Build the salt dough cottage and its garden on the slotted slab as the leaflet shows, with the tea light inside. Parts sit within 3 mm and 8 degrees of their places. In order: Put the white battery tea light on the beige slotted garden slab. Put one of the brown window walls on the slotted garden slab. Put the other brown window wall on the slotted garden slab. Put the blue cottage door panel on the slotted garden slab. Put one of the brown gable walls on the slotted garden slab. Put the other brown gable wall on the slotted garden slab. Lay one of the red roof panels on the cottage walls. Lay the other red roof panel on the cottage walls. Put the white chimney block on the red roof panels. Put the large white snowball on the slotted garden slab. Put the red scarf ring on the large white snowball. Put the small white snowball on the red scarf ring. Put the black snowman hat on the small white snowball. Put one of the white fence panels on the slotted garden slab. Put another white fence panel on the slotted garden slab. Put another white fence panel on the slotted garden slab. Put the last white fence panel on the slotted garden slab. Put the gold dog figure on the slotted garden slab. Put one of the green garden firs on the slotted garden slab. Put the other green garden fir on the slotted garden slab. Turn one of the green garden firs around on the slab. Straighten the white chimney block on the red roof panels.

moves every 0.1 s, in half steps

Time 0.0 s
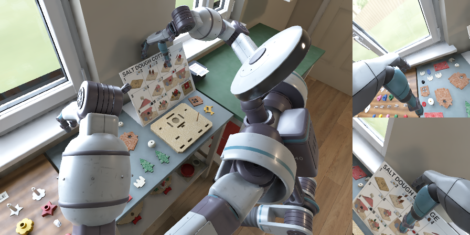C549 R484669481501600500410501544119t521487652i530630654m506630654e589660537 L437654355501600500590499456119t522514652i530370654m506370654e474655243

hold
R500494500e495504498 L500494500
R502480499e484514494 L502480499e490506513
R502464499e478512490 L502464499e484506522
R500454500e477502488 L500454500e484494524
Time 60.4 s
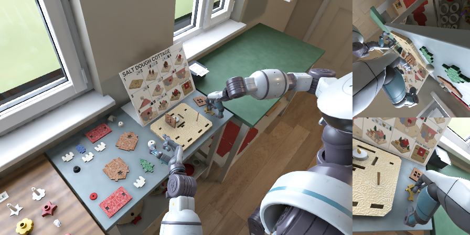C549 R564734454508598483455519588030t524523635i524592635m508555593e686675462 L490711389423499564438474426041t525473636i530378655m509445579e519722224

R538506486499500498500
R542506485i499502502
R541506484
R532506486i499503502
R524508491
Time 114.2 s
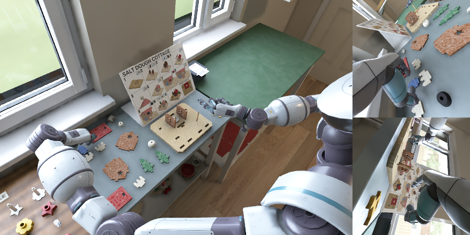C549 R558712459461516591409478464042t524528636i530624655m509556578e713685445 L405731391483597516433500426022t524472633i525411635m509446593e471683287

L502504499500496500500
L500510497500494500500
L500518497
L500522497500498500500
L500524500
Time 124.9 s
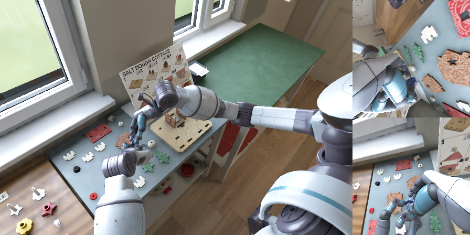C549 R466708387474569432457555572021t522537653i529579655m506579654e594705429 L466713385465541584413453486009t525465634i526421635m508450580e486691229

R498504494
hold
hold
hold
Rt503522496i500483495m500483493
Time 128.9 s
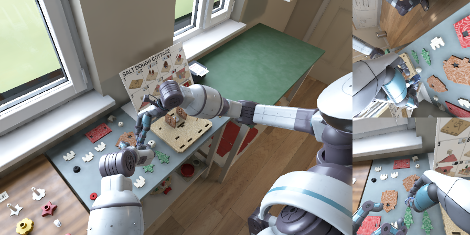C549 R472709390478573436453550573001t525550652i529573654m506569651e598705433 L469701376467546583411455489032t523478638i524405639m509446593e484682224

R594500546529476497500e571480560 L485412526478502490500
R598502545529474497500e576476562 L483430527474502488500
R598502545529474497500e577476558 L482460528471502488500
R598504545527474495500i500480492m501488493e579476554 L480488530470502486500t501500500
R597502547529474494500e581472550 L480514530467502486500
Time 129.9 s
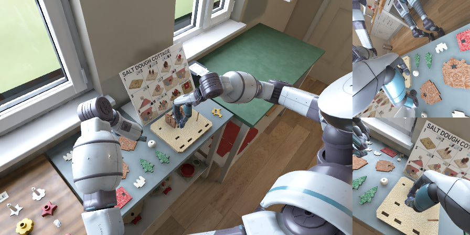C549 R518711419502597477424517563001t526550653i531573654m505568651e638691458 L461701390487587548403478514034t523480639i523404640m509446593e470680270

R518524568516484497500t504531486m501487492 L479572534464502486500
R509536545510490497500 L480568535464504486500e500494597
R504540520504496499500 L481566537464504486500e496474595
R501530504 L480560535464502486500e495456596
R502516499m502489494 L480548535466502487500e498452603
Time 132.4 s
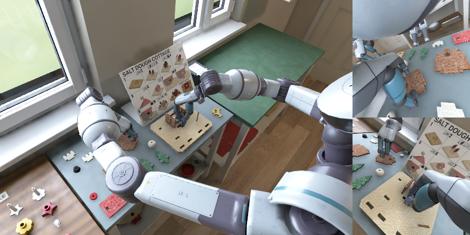C549 R521719430507598480413515547000t529549653i531573654m509566650e648690460 L451730405511599497403511522034t523480639i523404640m509446593e473666322

Ri498481492m498486491
hold
hold
R497504500497496500500i500480492m502492495
R497510500496492501500m503494497
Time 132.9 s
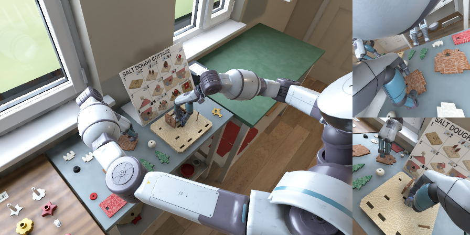C549 R520720430507598479412516545000t529549653i529573654m505563648e648690460 L451730405511599497403511522034t523480639i523404640m509446593e473666322

R500514500497492500500
R500514500t500531486m501492495
R500510500498498501500m501490494
R500508500
R500504500500500500500
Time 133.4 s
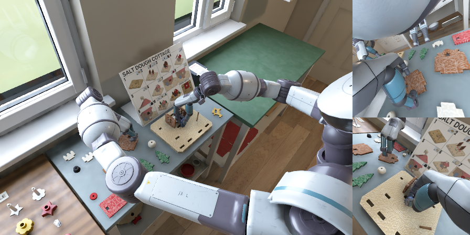C549 R520722430507597478411516542000t530549653i530573654m508564649e650691459 L451730405511599497403511522034t523480639i523404640m509446593e473666322

hold
Rt498531486m499489493
hold
hold
Rt498531486m501491494
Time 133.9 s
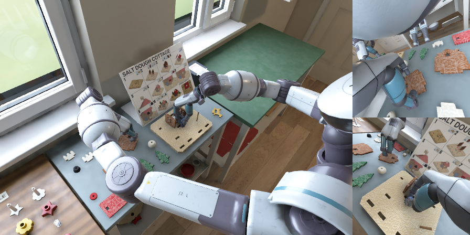C549 R520722430507597478411516542000t529549653i530573654m506563648e649691459 L451730405511599497403511522034t523480639i523404640m509446593e473666322

hold
hold
R501500502
hold
R498500501
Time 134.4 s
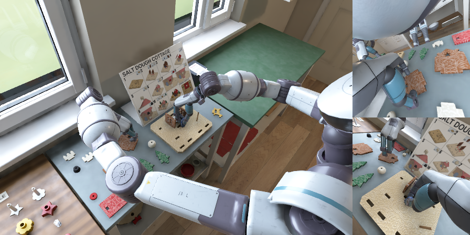C549 R521722430508597478411516542000t529549653i530573654m507564649e649691459 L451730405511599497403511522034t523480639i523404640m509446593e473666322

R497500503
R495500504
R495500504
R497500505t497531486m500489493
R497500505
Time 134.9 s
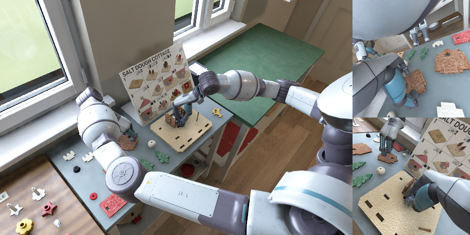C549 R520722431508597478411516542000t529549653i530573654m508565649e649691459 L451730405511599497403511522034t523480639i523404640m509446593e473666322

R500502506
R503502503
R507504502501500502500
R506504498505500503500
R505508491515498506500
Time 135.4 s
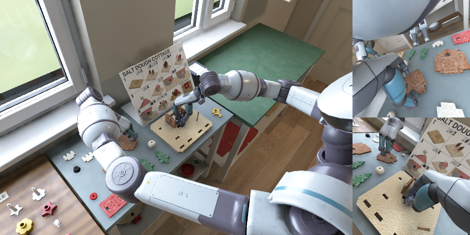C549 R520722431506598481410514542000t530549653i530573654m509565649e650691459 L451730405511599497403511522034t523480639i523404640m509446593e473666322

R504510483525498505500
R505514478528498502500t495531486i499481492
R503518479527498501500e490504498
R504518486517500499500
R503514495507500499500
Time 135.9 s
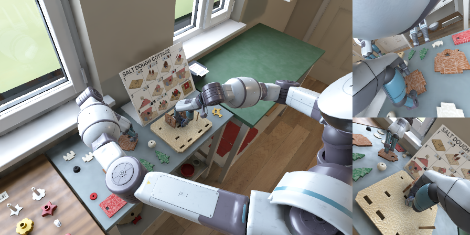C549 R521724428503600500410503543000t530549653i529572653m509565648e649692459 L451730405511599497403511522034t523480639i523404640m509446593e473666322

hold
hold
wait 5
R500506500
R500502500
R498494501
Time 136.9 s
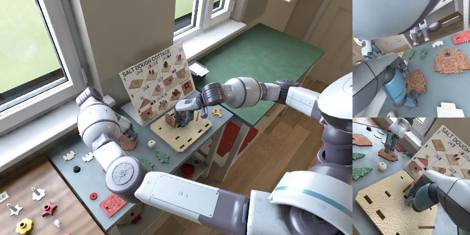C549 R521724428503600500410503543000t529549653i529572653m509565649e648692459 L451729405511599497403511522034t523480639i523404640m509446593e473666322

R498486501497500500500
R498482504490502498500t494531486
R499486508483502496500
R499492511475502495500
R499496511472500495500
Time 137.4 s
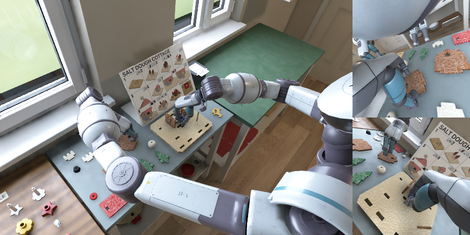C549 R520721429505600492410508543000t529549653i529572653m509565649e648690459 L451729405511599497403511522034t523480639i523404640m509446593e473666322

R499498508478500495500
R498496507486500499500
hold
R500500500497500500500
hold
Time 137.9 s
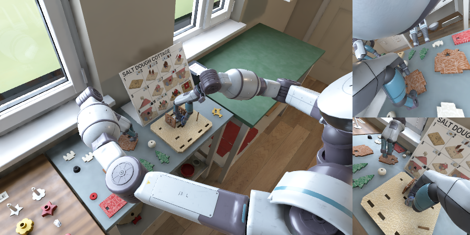C549 R520720430507597478410516541000t529549653i529572653m509565649e649690460 L451730405511599497403511522034t523480639i523404640m509446593e473666322

R500500500
hold
Rt493531486m498489494
hold
hold
R500506500499498498500i500481492m499491495
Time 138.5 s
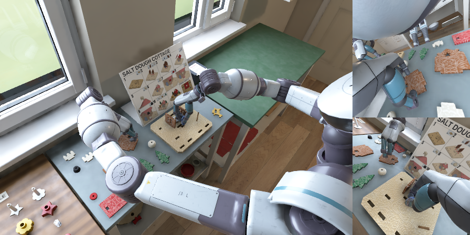C549 R520720430508597478410517541000t528549653i529572653m507565649e649690460 L451730405511599497403511522034t523480639i523404640m509446593e473666322

R500512503499494498500
R500514503
R500512500m501493496
hold
hold
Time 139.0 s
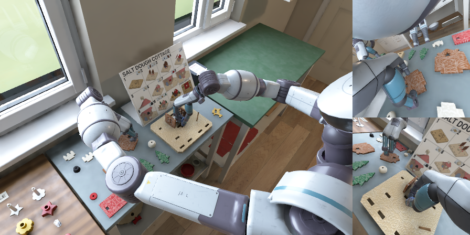C549 R520722430509597477410518539000t527549653i529572653m506566649e649691459 L451730405511599497403511522034t523480639i523404640m509446593e473666322

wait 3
R500502500
R500504500
hold
R500502500
hold
hold
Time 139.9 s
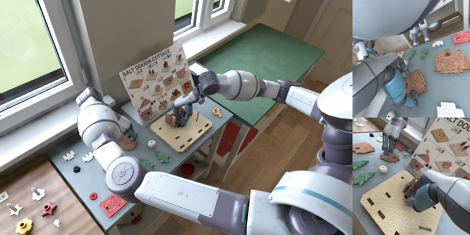C549 R520723430509597477410517539000t527549653i529572653m506566649e649691459 L451730405511599497403511522034t523480639i523404640m509446593e473666322

hold
R500502500t494530486m501491496
R500504500
hold
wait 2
R498500501
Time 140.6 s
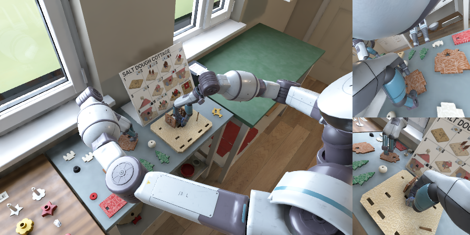C549 R520724430509597477410517539000t527549653i529572653m507566649e649691459 L451730405511599497403511522034t523480639i523404640m509446593e473666322

R500498503
R498498504
hold
R497500503
R495500504
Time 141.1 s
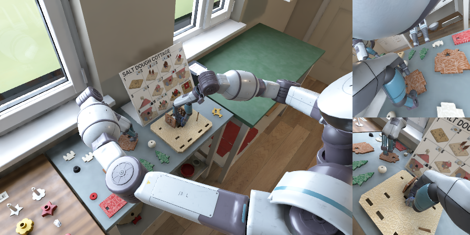C549 R520723431509597477410518539000t527549653i529572653m507566649e649691459 L451730405511599497403511522034t523480639i523404640m509446593e473666322

R494502505500494500500
R495502504500490500500e497490505
R500502506500504500500
R504502507500518500500
R505506503503508503500
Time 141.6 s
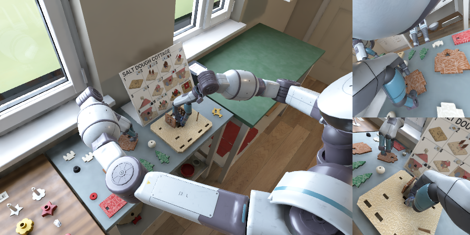C549 R519723432509597477411518541000t527549653i529572653m507566649e649691459 L451730405511599497403511522034t523480639i523404640m509446593e473666322

R504506502507490505500
R504508499509490505500
R505510496509500505500
hold
hold
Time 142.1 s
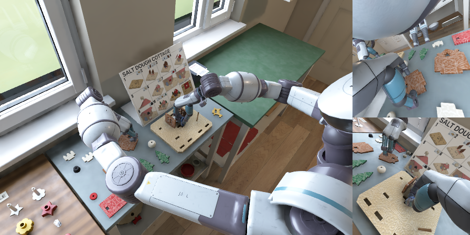C549 R520723431505598482409512540000t527549653i529572653m507566649e651691459 L451729405511599497403511522034t523480639i523404640m509446593e473666322

hold
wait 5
R501504502
R501498502
R500488500
R500480500499500498500
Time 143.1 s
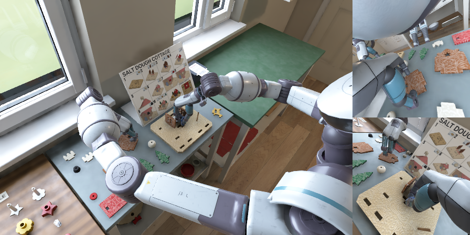C549 R520723431505598482409512540000t527549653i529572653m507567650e651691459 L451730405511599497403511522034t523480639i523404640m509446593e473666322

R500482497493500495500
R503490497491500492500
R502496499492500494500
hold
hold
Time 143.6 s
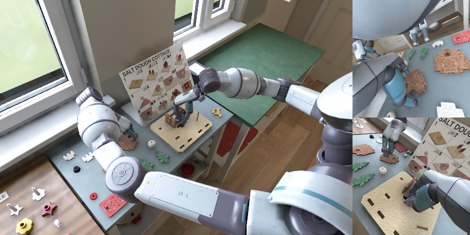C549 R521720431509597477410518539000t527549653i529572653m507567650e649690460 L451730405511599497403511522034t523480639i523404640m509446593e473666322

hold
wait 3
R500502500500506500500
R500504500500512497500
R502508499500510497500
R500510500502508499500
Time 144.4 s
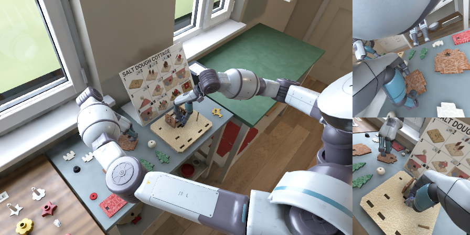C549 R521721431509597477412519544000t527549653i529572653m507567650e648690460 L451730405511599497403511522034t523480639i523404640m509446593e473666322

R501512502500504500500
R500508500
hold
hold
R500500500
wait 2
R500502500
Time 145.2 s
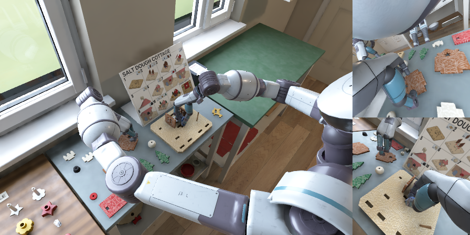C549 R521722431509597477413519545000t527549653i529572653m507567650e648691459 L451730405511599497403511522034t523480639i523404640m509446593e473666322

R500504500
R500504500
Rt493530486
hold
hold
R500502500
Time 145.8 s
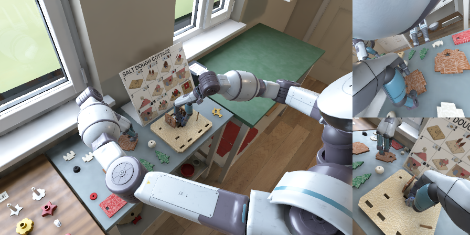C549 R521723431509597477413519545000t527549653i529572653m507567650e649691459 L451730405511599497403511522034t523480639i523404640m509446593e473666322

R500504500
R500504500
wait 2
R498500501
hold
R497498503
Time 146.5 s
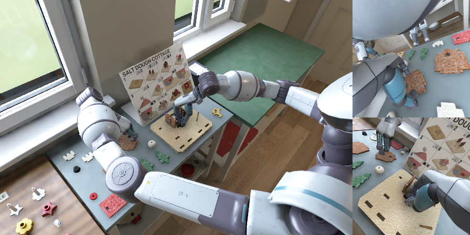C549 R521723431509597477413519545000t527549653i529572653m507567649e648692459 L451730405511599497403511522034t523480639i523404640m509446593e473666322

R497500503
R497500503
R497502503
R497500505500494500500
R495500507500490500500e500490506
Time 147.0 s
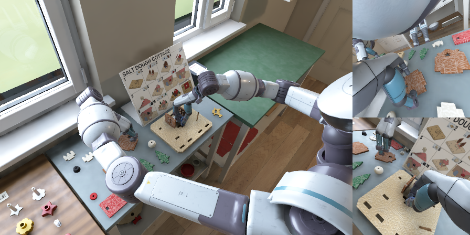C549 R520723431509597477412519544000t527549653i529572653m507567649e648691459 L451730405511599497403511522034t523480639i523404640m509446593e473666322

R500502506500504500500e503494503
R505504506500518500500
R507506502503508503500
R506508498505490503500
R506508495508490504500
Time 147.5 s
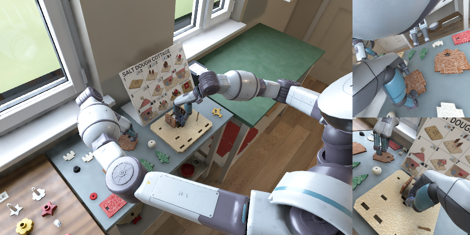C549 R520723432507597478413517547000t527549653i529572653m507566649e649691459 L451729405511599497403511522034t523480639i523404640m509446593e473666322

R506510495508500504500
R505510496505504503500
hold
hold
hold
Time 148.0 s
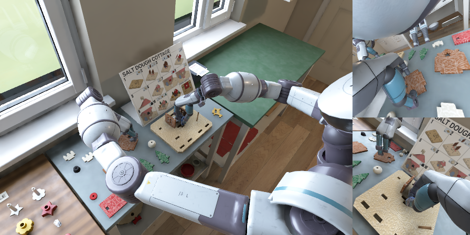C549 R520723432504598482412512546000t527549653i529572653m507566649e651691459 L451730405511599497403511522034t523480639i523404640m509446593e473666322

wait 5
R500504500
R500498500
R500488500
R499480498497500500500
R496482493493500495500
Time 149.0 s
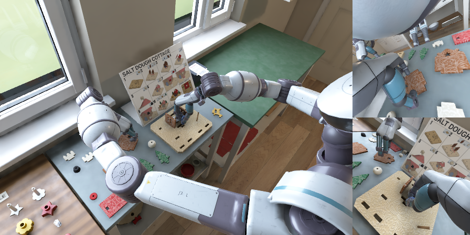C549 R520721432505598482412513546000t527549653i529572653m507566649e650691459 L451730405511599497403511522034t523480639i523404640m509446593e473666322

R494492490489500491500
R494498492492500494500
hold
hold
hold
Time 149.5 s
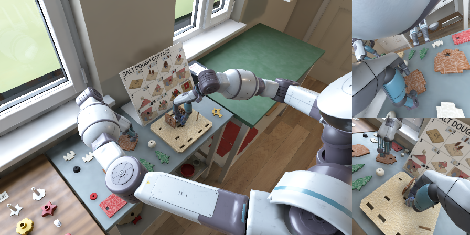C549 R520720430509597477413519545000t527549653i529572653m507566649e647690459 L451730405511599497403511522034t523480639i523404640m509446593e473666322

hold
hold
hold
R502502499495500504500
R504504499492502506500
R507508499492502506500
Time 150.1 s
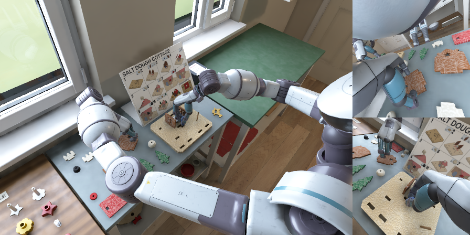C549 R520721430507596474413518545000t527549653i529572653m507566649e649691459 L451730405511599497403511522034t523480639i523404640m509446593e473666322

R504510499494500505500
R502512499
R498508501
R498504501
hold
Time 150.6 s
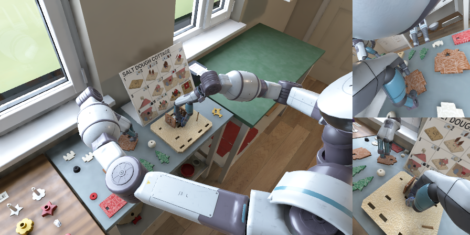C549 R520723430504596471412517545000t527549653i529572653m507566649e651693458 L451730405511599497403511522034t523480639i523404640m509446593e473666322

hold
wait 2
R500502500
R500504500
hold
hold
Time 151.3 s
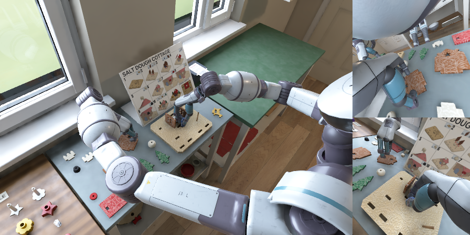C549 R520723430504596471412517545000t527549653i529572653m507566649e651693458 L451730405511599497403511522034t523480639i523404640m509446593e473666322

hold
R500502500
R500504500
R500504500
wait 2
R500502500
R498500501498500501500
R497500503
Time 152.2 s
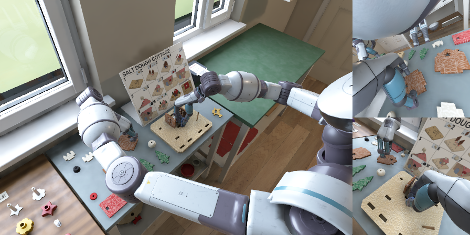C549 R520723430504596471412517545000t527549653i529572653m507566649e651693458 L451730405511599497403511522034t523480639i523404640m509446593e473666322

R497500503
R497500503
R495500504
R494500505500494500500
R495500504500490500500e497490505
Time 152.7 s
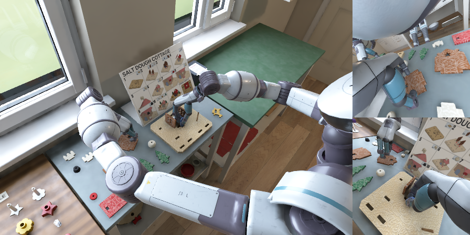C549 R519724431504596471412517543000t527549653i529572653m507566649e651693458 L451730405511599497403511522034t523480639i523404640m509446593e473666322

R501502504500504500500
R505502506501518502500
R505504503503508503500
R503504500505492503500
R503506497508490504500
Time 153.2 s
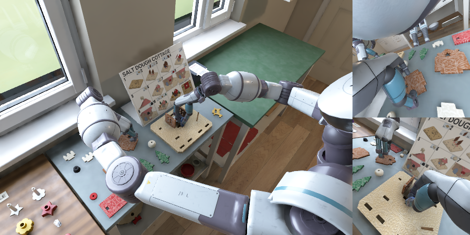C549 R520724431502596472412515545000t527549653i529572653m507566649e652693458 L451729405511599497403511522034t523480639i523404640m509446593e473666322

R503506495510500505500
hold
hold
R500500500501500502500
hold
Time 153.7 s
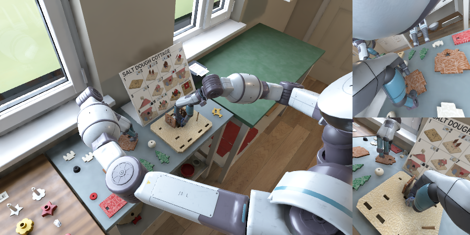C549 R520725431500597477412511546000t527549653i529572653m507566649e654693458 L451730405511599497403511522034t523480639i523404640m509446593e473666322

hold
R499500496507498499500
R499500490516498500500
R500502484524500501500
R501504483524500501500
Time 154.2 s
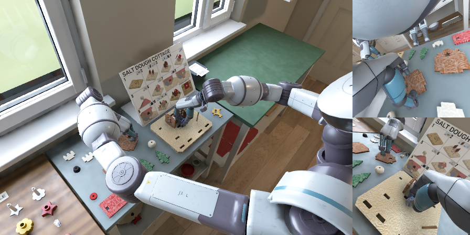C549 R520725429500599489412505547000t527549653i529572653m507566649e652694458 L451730405511599497403511522034t523480639i523404640m509446593e473666322

R501504486517498501500
hold
hold
R500502497499500498500
hold
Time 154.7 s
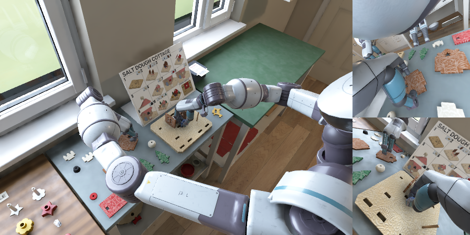C549 R520725428499600494411502546000t526549653i529572653m507566649e651694457 L451730405511599497403511522034t523480639i523404640m509446593e473666322

hold
R499502498
R499504498
R500504497
hold
hold
